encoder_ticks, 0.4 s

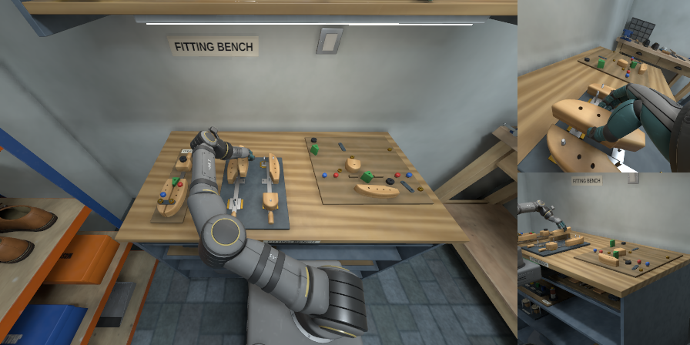R joints -76 73 -82 66 27 75 118, 550 225 98, 48 -1 -88, 0 -100 1, 38, tips 13 13 105, 18 63 105, 3 64 105. Torso joints 474. Base. Head 0 49. Camera 17 160 623, 65 0 -76, 0 -100 0
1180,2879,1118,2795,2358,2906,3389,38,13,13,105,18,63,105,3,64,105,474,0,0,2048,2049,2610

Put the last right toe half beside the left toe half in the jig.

1182,2882,1120,2792,2358,2907,3392,24,15,33,101,18,49,102,4,57,103,474,0,0,2048,2048,2610
